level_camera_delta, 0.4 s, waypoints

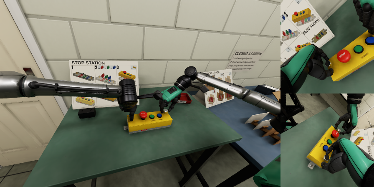R 158 340 380, 0 100 0, -94 0 -34, 16, tips 15 25 124, 15 68 125, 7 43 72, -10 40 64, -22 40 58. L -27 339 335, 1 100 -1, 15 -1 -99, 17, tips 15 -24 124, 15 -69 125, 6 -43 73, -10 -40 66, -22 -40 58. Base. Camera 1297, 3 53 85, 100 -5 0

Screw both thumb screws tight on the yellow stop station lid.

R500500500500426500499t500501499i500500500m500500501r500500502l501500501 L500499501501426502500t500500500i500501500m500500501r500500500l501500501 B500500500
